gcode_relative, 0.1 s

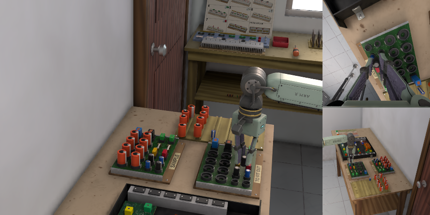R 794 6 89, 0 0 -100, 45 -89 0, 16. Base. Camera 1544 939 809, -40 -81 -43, -90 44 3

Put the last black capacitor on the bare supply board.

G91 G1 X2.3 Y8.7 Z-6.7 A0.1 B-0.2 C1.1 S0.0
